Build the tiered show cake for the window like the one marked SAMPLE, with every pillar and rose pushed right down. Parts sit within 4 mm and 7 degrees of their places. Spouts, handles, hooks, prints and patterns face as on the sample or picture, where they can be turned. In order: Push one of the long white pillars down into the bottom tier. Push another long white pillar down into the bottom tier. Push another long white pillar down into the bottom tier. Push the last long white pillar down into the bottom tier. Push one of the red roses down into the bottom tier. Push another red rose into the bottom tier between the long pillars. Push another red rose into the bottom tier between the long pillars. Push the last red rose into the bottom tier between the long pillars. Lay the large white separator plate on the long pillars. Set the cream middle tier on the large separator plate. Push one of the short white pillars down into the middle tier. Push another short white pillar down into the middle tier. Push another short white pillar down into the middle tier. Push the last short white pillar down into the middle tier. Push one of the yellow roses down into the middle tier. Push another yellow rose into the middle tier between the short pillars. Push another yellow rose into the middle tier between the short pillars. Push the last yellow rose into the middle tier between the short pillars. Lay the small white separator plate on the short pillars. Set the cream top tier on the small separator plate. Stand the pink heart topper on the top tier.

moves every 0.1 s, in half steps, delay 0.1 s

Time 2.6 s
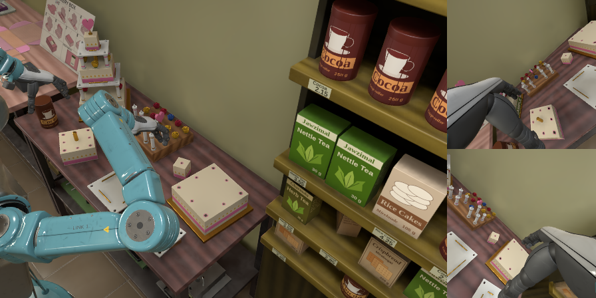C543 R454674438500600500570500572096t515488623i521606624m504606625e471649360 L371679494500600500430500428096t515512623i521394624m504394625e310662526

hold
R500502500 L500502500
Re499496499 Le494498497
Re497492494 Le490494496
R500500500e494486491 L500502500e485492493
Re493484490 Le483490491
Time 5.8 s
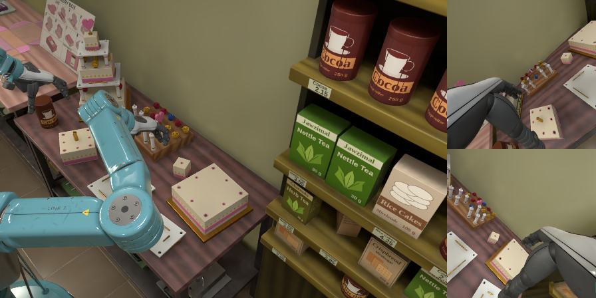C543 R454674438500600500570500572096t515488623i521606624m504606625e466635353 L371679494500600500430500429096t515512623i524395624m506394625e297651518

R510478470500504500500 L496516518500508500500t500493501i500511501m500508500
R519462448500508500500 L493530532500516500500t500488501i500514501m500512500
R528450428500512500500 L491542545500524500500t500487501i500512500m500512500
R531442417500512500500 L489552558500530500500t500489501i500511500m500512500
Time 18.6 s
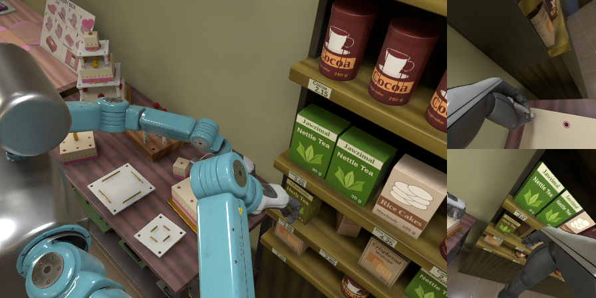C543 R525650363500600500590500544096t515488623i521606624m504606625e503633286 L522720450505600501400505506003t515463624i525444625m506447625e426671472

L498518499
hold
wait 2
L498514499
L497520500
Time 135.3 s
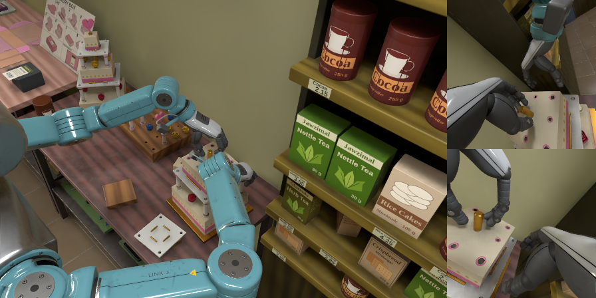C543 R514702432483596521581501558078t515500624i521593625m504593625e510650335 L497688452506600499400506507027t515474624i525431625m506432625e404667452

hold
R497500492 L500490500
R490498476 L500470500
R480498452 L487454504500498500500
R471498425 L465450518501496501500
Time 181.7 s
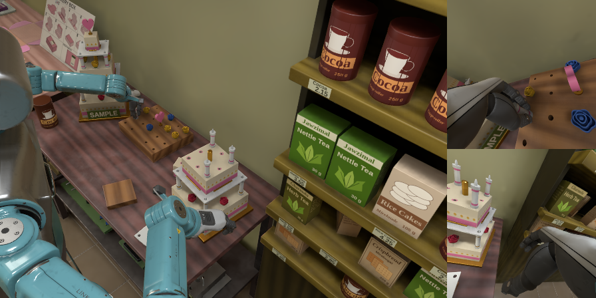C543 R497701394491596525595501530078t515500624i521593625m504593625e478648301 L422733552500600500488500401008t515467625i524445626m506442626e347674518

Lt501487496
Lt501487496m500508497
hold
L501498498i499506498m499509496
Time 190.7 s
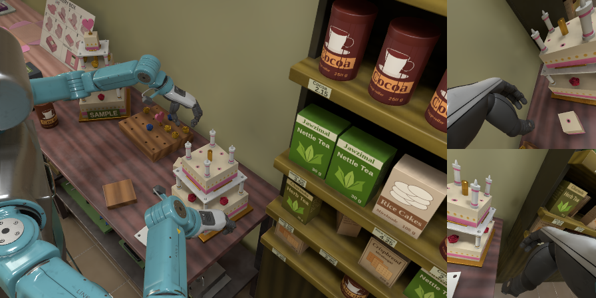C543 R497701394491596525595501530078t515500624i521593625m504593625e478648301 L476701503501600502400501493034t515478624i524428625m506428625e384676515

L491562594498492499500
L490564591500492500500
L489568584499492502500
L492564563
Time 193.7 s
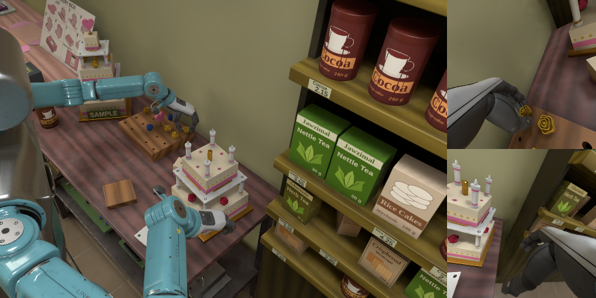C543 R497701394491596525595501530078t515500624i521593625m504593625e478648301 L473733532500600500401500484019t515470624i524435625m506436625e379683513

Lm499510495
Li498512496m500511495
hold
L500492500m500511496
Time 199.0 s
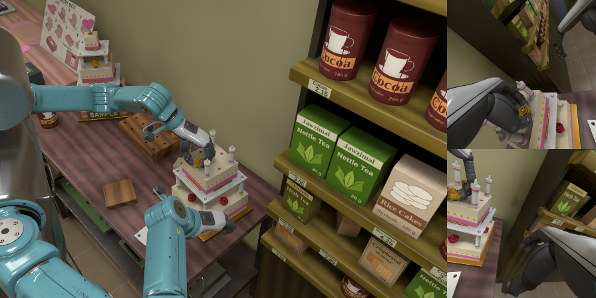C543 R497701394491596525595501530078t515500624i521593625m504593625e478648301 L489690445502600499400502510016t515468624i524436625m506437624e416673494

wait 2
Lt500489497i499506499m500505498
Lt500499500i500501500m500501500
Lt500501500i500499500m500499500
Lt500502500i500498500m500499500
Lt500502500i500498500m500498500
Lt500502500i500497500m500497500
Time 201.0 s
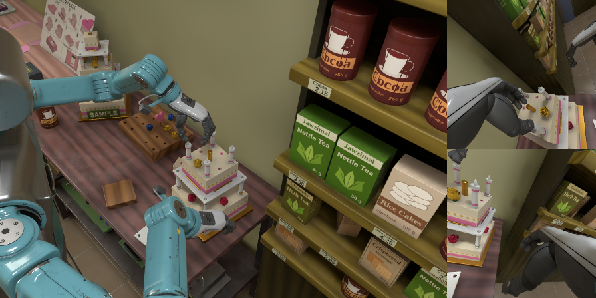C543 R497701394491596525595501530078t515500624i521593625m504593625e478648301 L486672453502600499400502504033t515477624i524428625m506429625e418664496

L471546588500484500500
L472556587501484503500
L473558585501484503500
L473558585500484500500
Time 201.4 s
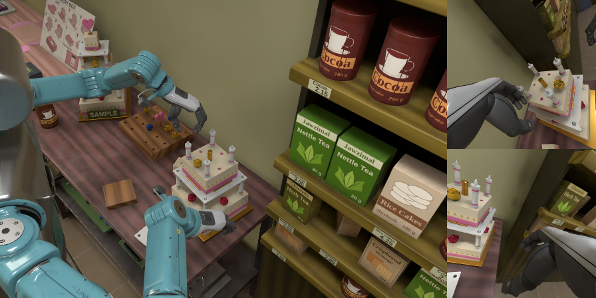C543 R497701394491596525595501530078t515500624i521593625m504593625e478648301 L480681472501600499400501492033t515477624i524428625m506429625e405668507

L473560585500484500500
L472560587502484501500
L473558585502484501500
L473558585500484500500
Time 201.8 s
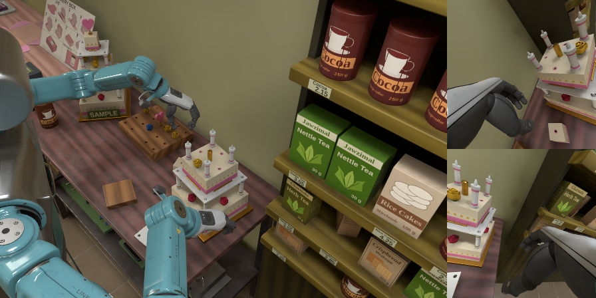C543 R497701394491596525595501530078t515500624i521593625m504593625e478648301 L473695492501600500402501479033t515477624i524428625m506429625e387675514

L473558585499484502500
L472558587499484502500
L473558585502486501500
L474560583502486501500e451500509
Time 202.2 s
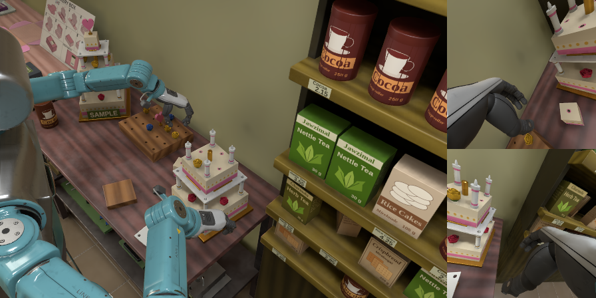C543 R497701394491596525595501530078t515500624i521593625m504593625e478648301 L468706508500600499405500469033t515477624i524428625m506429625e378677517

L476566573500486500500
L482574558500488500500
L487570538
L495556520502496501500
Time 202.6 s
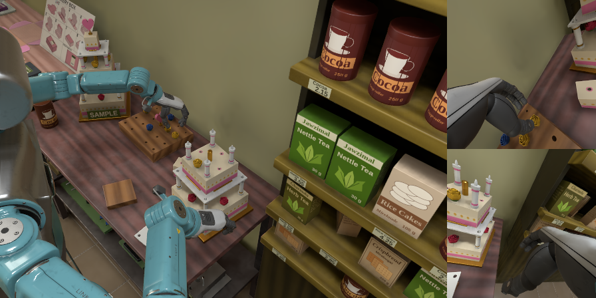C543 R497701394491596525595501530078t515500624i521593625m504593625e478648301 L463722523500600499408500461033t515477624i524428625m506429625e368679517

L497534505
L500516500
hold
hold
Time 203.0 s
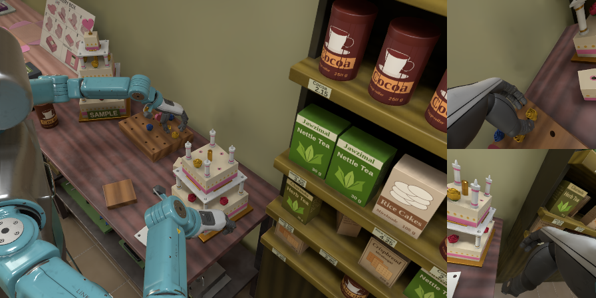C543 R497701394491596525595501530078t515500624i521593625m504593625e478648301 L463727524499600500408500460033t515477624i524428625m506429625e368681516

L501498498
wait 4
L501510498
L501522498
L500530500
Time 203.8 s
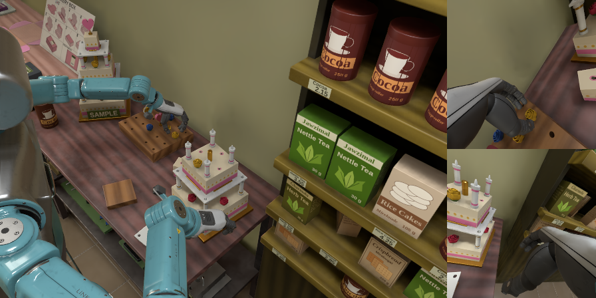C543 R497701394491596525595501530078t515500624i521593625m504593625e478648301 L463729523500600500408500460033t515477624i524428625m506429625e368682516

L499528502
L500516500
hold
hold
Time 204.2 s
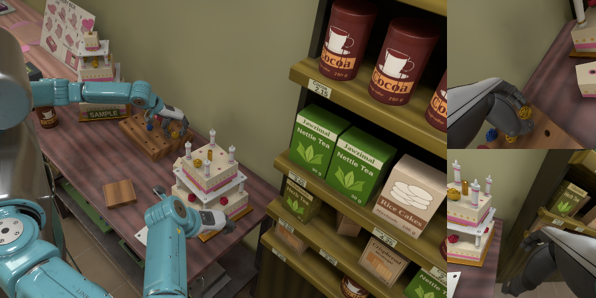C543 R497701394491596525595501530078t515500624i521593625m504593625e478648301 L463733524500600500408500460033t515477624i524428625m506429625e368683515

hold
hold
L499502502
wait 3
Lt500495500i500505500m500504500
hold
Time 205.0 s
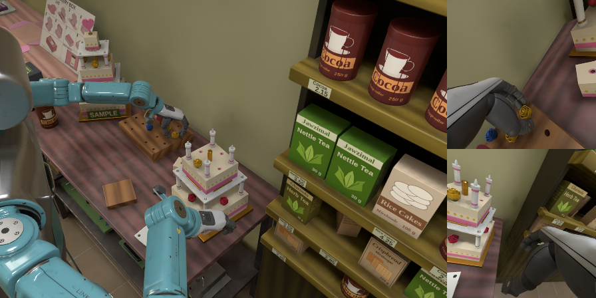C543 R497701394491596525595501530078t515500624i521593625m504593625e478648301 L463733524500600500408500460032t515476624i524429625m506430625e368683515

Lm500504500
Lt500496500i500505500m500504500
Lt500497500i500505500m500504500
Lt500497500m500504500
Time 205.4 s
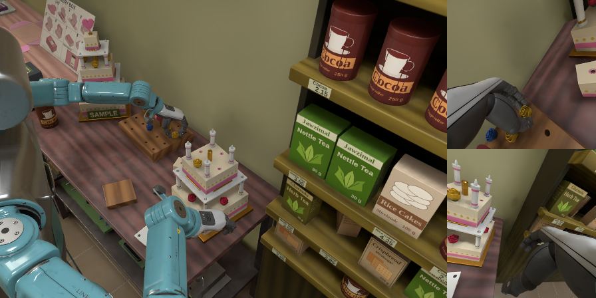C543 R497701394491596525595501530078t515500624i521593625m504593625e478648301 L463733524500600500408500460022t515471624i524435625m506434625e368683515

Lt500501500i499500500m500504500
Lt500499500i500501500m500499500
Lt501490498i499505499m500503499
Lt502481494i499509497m500506497
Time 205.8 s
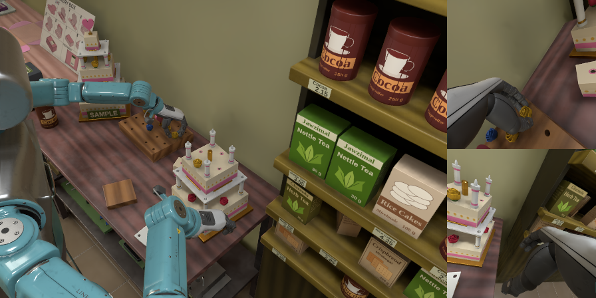C543 R497701394491596525595501530078t515500624i521593625m504593625e478648301 L463733524500600500408500460021t515472624i524436626m506436625e368683515

Lt502483495
Lt502484495i499510497m499508497
hold
Lt502484495m499509497
L500490500t502483495i498510497m500508497
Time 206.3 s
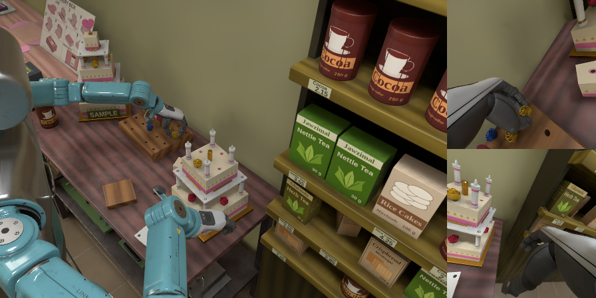C543 R497701394491596525595501530078t515500624i521593625m504593625e478648301 L463733524500600500408500460017t515469624i524437625m506437625e368683515

L500474500
L500452500t502482494i498511497m500508497
L501434498
L503424495498502499500t502481494
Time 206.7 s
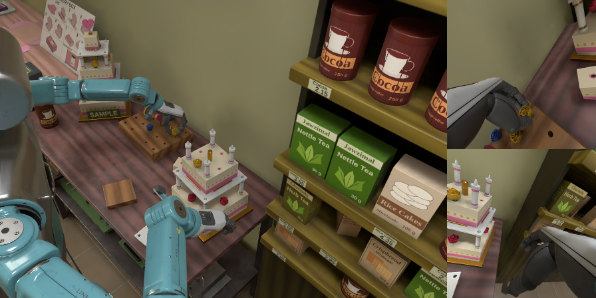C543 R497701394491596525595501530078t515500624i521593625m504593625e478648301 L463728524500600500408500460017t515469624i524437625m506438625e368681516

L508420488498504499500m500509496
L511420479500506500500t502480493i498511496
L516418468500508500500i497512496
L523422455500510500500e540474505
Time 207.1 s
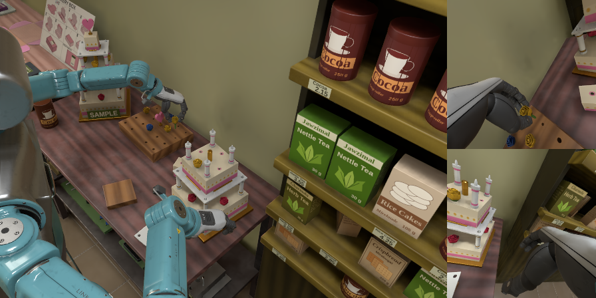C543 R497701394491596525595501530078t515500624i521593625m504593625e478648301 L465711521500600500407500462017t515469624i525438626m507438625e371676518

L531428444500514500500t503479493
L536434433500516500500
L540438422500518500500t503478492m499510496
L542442416499520502500
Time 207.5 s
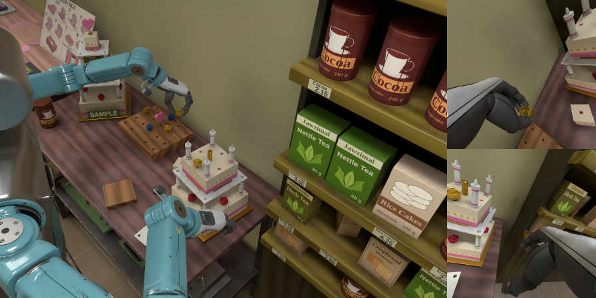C543 R497701394491596525595501530078t515500624i521593625m504593625e478648301 L472694508500600500404500473017t515469624i524438626m507438625e384671517

L542444416499520502500
L544446417500520500500
L543446414500520500500
L543444414498520499500
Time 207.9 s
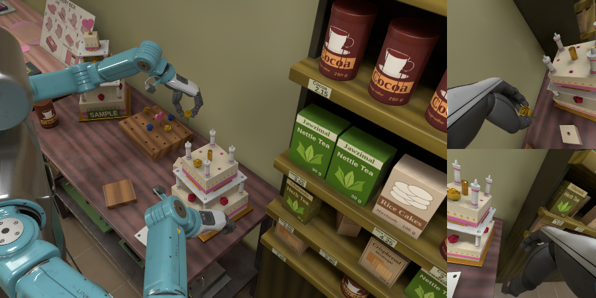C543 R497701394491596525595501530078t515500624i521593625m504593625e478648301 L480683492500600500401500485016t515469624i523437626m506438625e396668513

L542444416498520499500
L544444417500520500500
L544444417501520498500
L542448416501520498500
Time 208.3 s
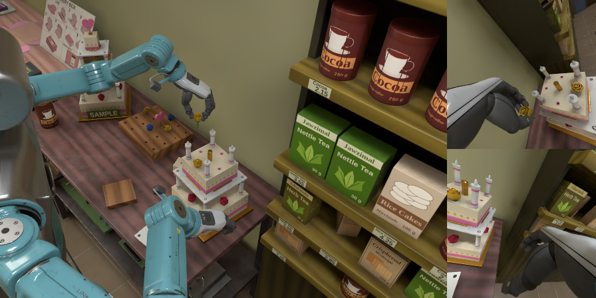C543 R497701394491596525595501530078t515500624i521593625m504593625e478648301 L489671474499600500400499500016t515469624i523437626m506438625e411661504

L542454416498520499500e553454448
L542470418498520499500
L541490420501520498500
L535520430501516498500
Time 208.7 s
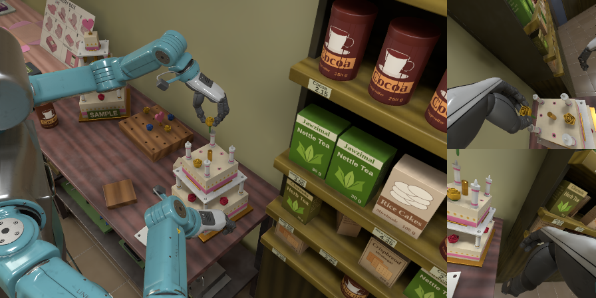C543 R497701394491596525595501530078t515500624i521593625m504593625e478648301 L499662454500600500401500517016t515469624i523437626m506438625e425651490

L526544448500512500500
L518562469498508499500
L511568483498504499500
L505562491
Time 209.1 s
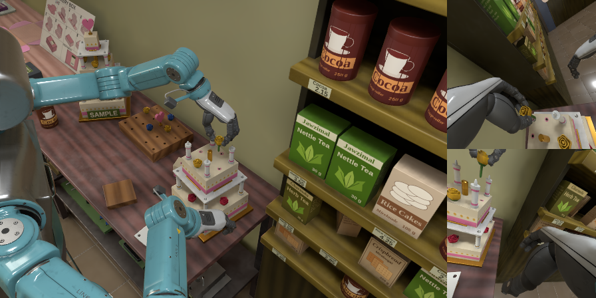C543 R497701394491596525595501530078t515500624i521593625m504593625e478648301 L504670445500600500403500525016t515469624i523437626m506438625e427655485

L502550496
L500534500
Li498513495
hold
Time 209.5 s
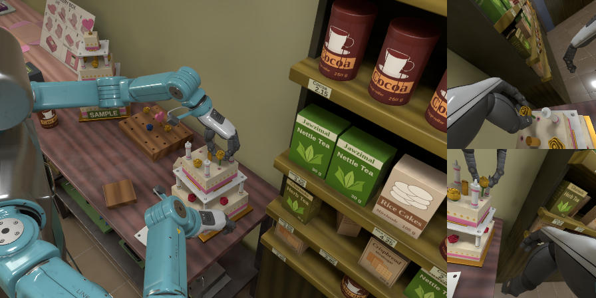C543 R497701394491596525595501530078t515500624i521593625m504593625e478648301 L505681443500600500403500525016t515469624i523437626m506438625e425661485

hold
L498506499498502499500
L496512498496502498500
L498518499496500498500
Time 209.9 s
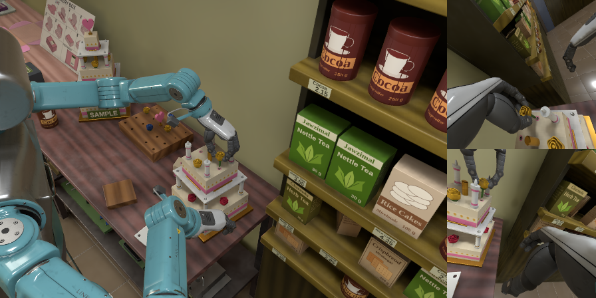C543 R497701394491596525595501530078t515500624i521593625m504593625e478648301 L505682443500600499403501526016t515469624i523437625m506438625e425663486

L500518500
L500512500
hold
hold
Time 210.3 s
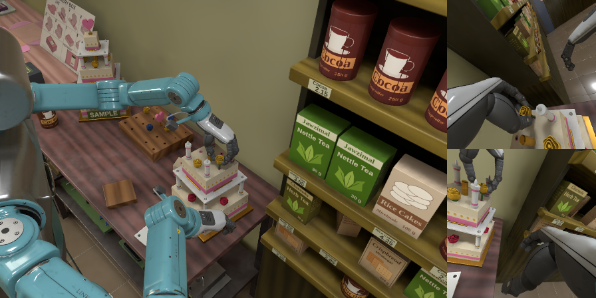C543 R497701394491596525595501530078t515500624i521593625m504593625e478648301 L504684443501600498403502526016t515469624i523437625m506438625e424665486

hold
L500516500
L499530502
L499538502
L500538500
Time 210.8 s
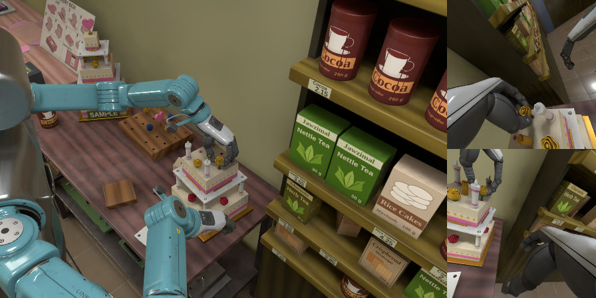C543 R497701394491596525595501530078t515500624i521593625m504593625e478648301 L504687443501600498403502525016t515469624i523437625m506438625e423667486

L500526500
hold
L500508500
L500504500
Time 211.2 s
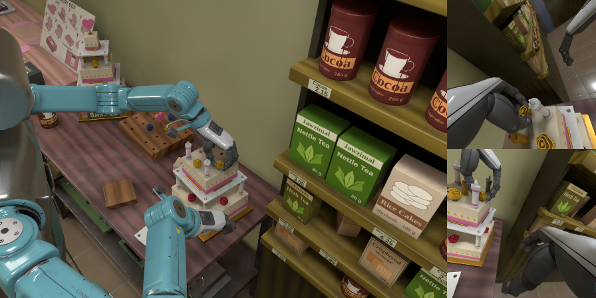C543 R497701394491596525595501530078t515500624i521593625m504593625e478648301 L504690443502600497403502526016t515469624i523438625m506438625e423668486

L500502500
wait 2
Lt501489497i499507498m500505498
Lt500501500i500501500m500501500
Li500499500m500499500
Lt500501500i500498500m500498500
Lt500501500i500498500m500498500
Lt500502500i500497500m500497500
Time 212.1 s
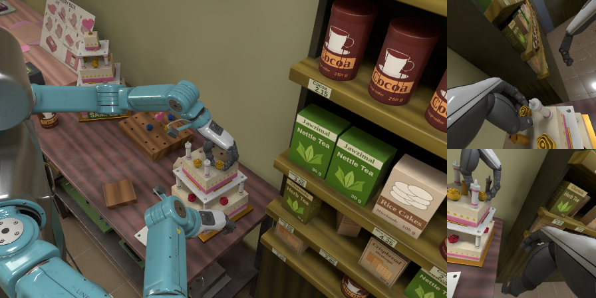C543 R497701394491596525595501530078t515500624i521593625m504593625e478648301 L504690443501600498403502525020t514471624i524435625m506436625e423668486

Lt500507500i500493500m500493500
Li500494500m500493500
Lt501504500
hold
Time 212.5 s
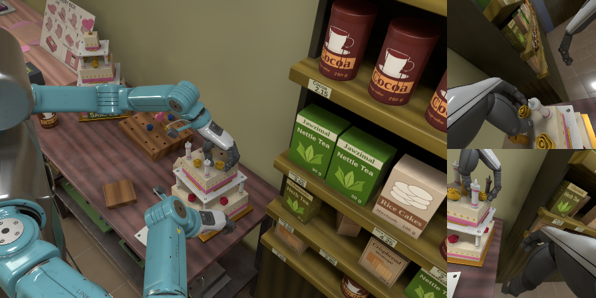C543 R497701394491596525595501530078t515500624i521593625m504593625e478648301 L504690443501600498403502526033t514477624i524429625m506429625e423668486

L500490500
L500472500
L499444502
L497418505500498500500
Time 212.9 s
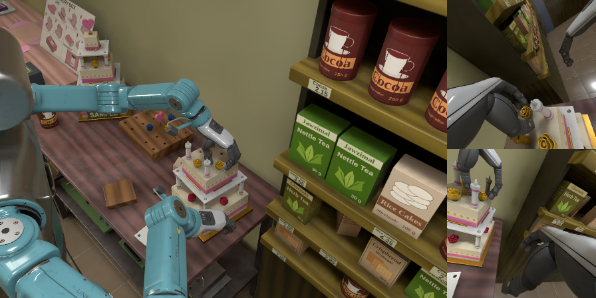C543 R497701394491596525595501530078t515500624i521593625m504593625e478648301 L504688443501600498403502526034t515477624i524429625m506428625e423667486

L490406520500494500500e507444513
L478408538500490500500
L467432562500486500500
L455470580500482500500
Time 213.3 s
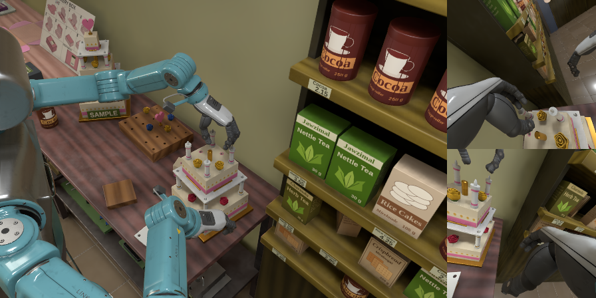C543 R497701394491596525595501530078t515500624i521593625m504593625e478648301 L501667449502600498402502520034t515477624i524429626m506428625e423655491

L449506591499478502500
L450532594501476503500
L452544590501478503500
L451548587502478501500
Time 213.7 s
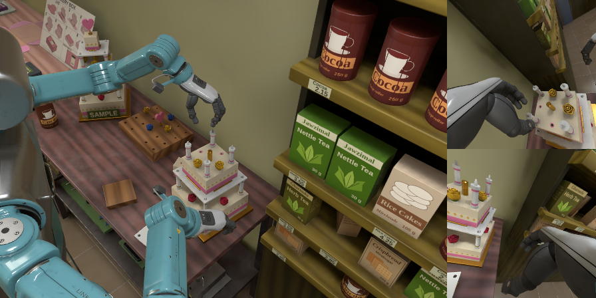C543 R497701394491596525595501530078t515500624i521593625m504593625e478648301 L492668466501600498400502506034t515477624i524429626m506428625e415659501

L451550587502478501500
L451550587501478503500e426526545
L453550588499478502500e425520543
L452550590500478500500
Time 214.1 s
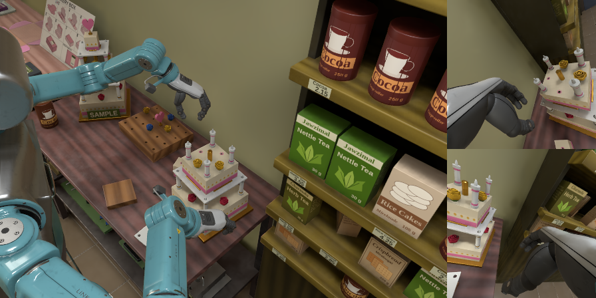C543 R497701394491596525595501530078t515500624i521593625m504593625e478648301 L482679484501600499400501490034t515477624i524429626m506428625e400666511

L452550590502480501500
L451548587502480501500
L451548587501478503500
L451550587501478503500
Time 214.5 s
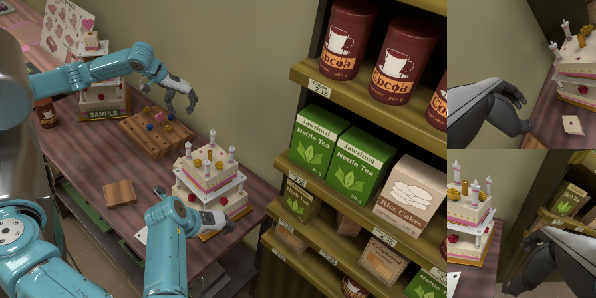C543 R497701394491596525595501530078t515500624i521593625m504593625e478648301 L471689504501600499403501475034t515477624i524429626m506428625e383670518

L454554587500478500500
L457558581500480500500
L459566571502482501500
L467574560502486501500
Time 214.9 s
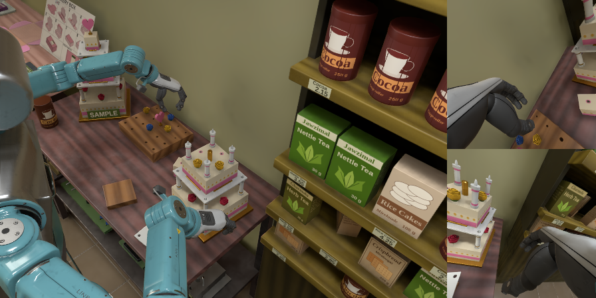C543 R497701394491596525595501530078t515500624i521593625m504593625e478648301 L460702524500600499409500459034t515477624i524429626m506428625e366673520

L476582544502490501500
L483588529500492500500
L488580519500494500500
L495564509
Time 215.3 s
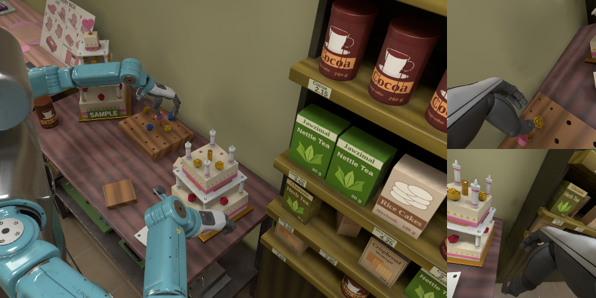C543 R497701394491596525595501530078t515500624i521593625m504593625e478648301 L456718532500600500412500452034t515477624i524429626m506428625e361676519

L499540502
hold
L500502500
hold
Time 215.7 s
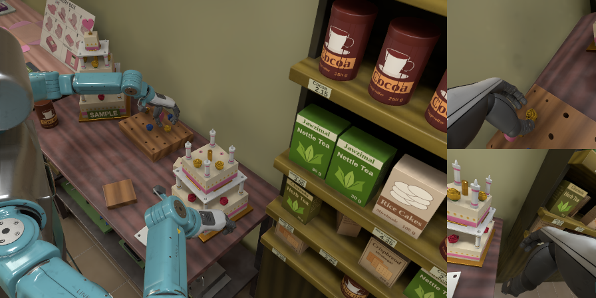C543 R497701394491596525595501530078t515500624i521593625m504593625e478648301 L455727533500600500413500451034t515477624i524429626m506428625e361679518

hold
L503512499
L503524499
L500530500e501504498
L499526502
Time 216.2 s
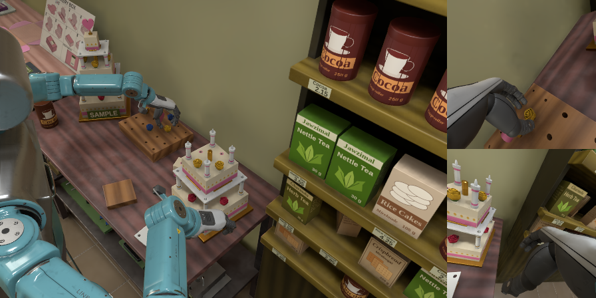C543 R497701394491596525595501530078t515500624i521593625m504593625e478648301 L455729533500600500413500451034t515477624i524429626m506428625e361680517

L499514502
hold
hold
L500500500
Lt500498500i500503500m500502500
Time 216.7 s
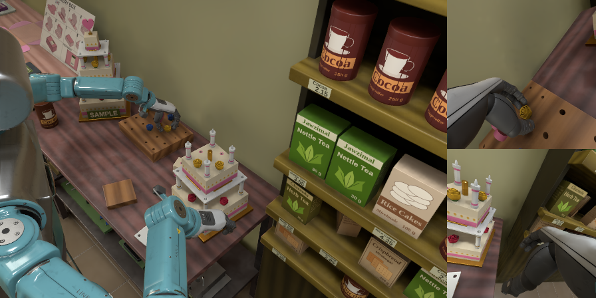C543 R497701394491596525595501530078t515500624i521593625m504593625e478648301 L455733533500600500413500451034t515477624i524429625m506428625e361680517

Lt500496500i500505500m500504500
Lt500496500i500505500
Lt500496500i500506500m500504500
Lt500497500i500506500m501504500
Lt500497501i500506500m501504501
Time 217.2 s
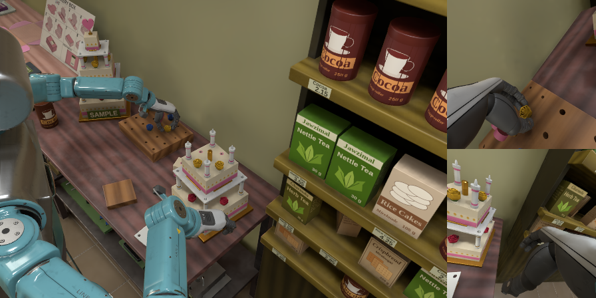C543 R497701394491596525595501530078t515500624i521593625m504593625e478648301 L455733533500600500413500451025t515473624i524434626m506432625e361680517

Lt500497500i500506499m500504500
Lt500501500i500500499m500505500
Lm500505500
Lm500505500
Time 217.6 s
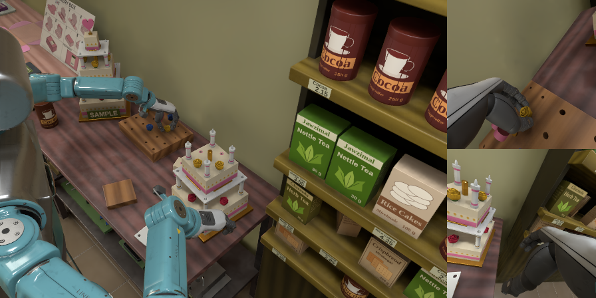C543 R497701394491596525595501530078t515500624i521593625m504593625e478648301 L455733533500600500413500451021t515473625i524438625m506437625e361680517

Lt501490498i499505499m500502499
Lt501484496i499508498m499504497
Lt501487497i499506499m499503498
Lt501486496i499507498m500505497
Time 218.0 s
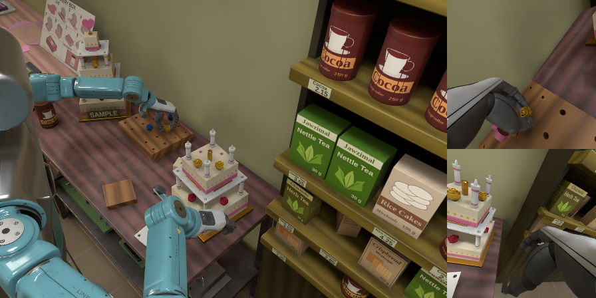C543 R497701394491596525595501530078t515500624i521593625m504593625e478648301 L455733533500600500413500451018t515471624i524438625m506438625e361680517

L500496500t501485496i498508498m500506497
L500480500t501484496i498509498m500507497
L502460501t501483495i498509497
L502440496i499510497
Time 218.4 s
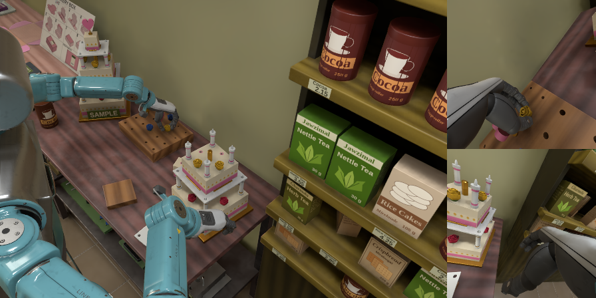C543 R497701394491596525595501530078t515500624i521593625m504593625e478648301 L455731533500600500413500452017t515471624i524438625m506438625e361680517

L505426489500502500500t502483495m500508497
L514420471500508500500t502482495
L524422452500514500500i498510497
L535432430500518500500t503481494
